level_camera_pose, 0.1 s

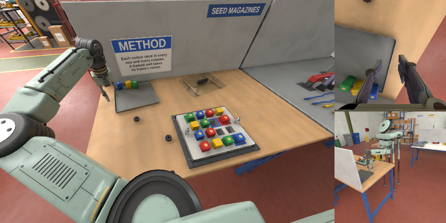R -312 401 491, -3 100 5, -84 0 -54, 41. Base. Camera 497, 0 74 68, 100 0 0
R422600373497600505416500446041 B500500500

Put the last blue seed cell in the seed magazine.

R410601379496600507417500444041
